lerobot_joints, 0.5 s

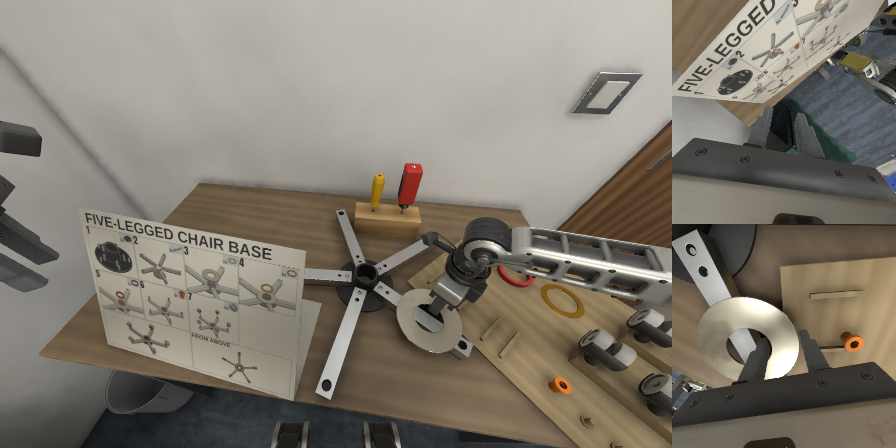R joints 59 60 -86 119 -114 77 16, 346 -234 47, 0 1 -100, 70 -71 -1, 43. L joints 105 94 -81 131 -74 109 -23, 269 360 300, 0 -1 -100, -89 -46 0, 32. Torso joints 434. Base. Head 0 46. Camera 121 0 528, 69 0 -72, 0 -100 0
{"right_j1.pos": 59.4, "right_j2.pos": 60.2, "right_j3.pos": -86.1, "right_j4.pos": 118.7, "right_j5.pos": -114.3, "right_j6.pos": 77.3, "right_j7.pos": 15.9, "right_grip.pos": 39, "left_j1.pos": 105.4, "left_j2.pos": 93.9, "left_j3.pos": -80.9, "left_j4.pos": 131.2, "left_j5.pos": -73.8, "left_j6.pos": 108.6, "left_j7.pos": -22.8, "left_grip.pos": 29, "t1.pos": 434.4, "forward.pos": 0.0, "left.pos": 0.0, "turn_left.pos": 0.0, "pan.pos": 0.1, "tilt.pos": 46.0}

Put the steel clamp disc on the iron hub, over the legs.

{"right_j1.pos": 59.5, "right_j2.pos": 60.2, "right_j3.pos": -86.0, "right_j4.pos": 118.8, "right_j5.pos": -114.1, "right_j6.pos": 77.5, "right_j7.pos": 15.9, "right_grip.pos": 41, "left_j1.pos": 105.3, "left_j2.pos": 93.9, "left_j3.pos": -80.9, "left_j4.pos": 131.2, "left_j5.pos": -73.8, "left_j6.pos": 108.6, "left_j7.pos": -22.8, "left_grip.pos": 73, "t1.pos": 434.4, "forward.pos": -0.1, "left.pos": -0.1, "turn_left.pos": 0.0, "pan.pos": 0.1, "tilt.pos": 46.0}
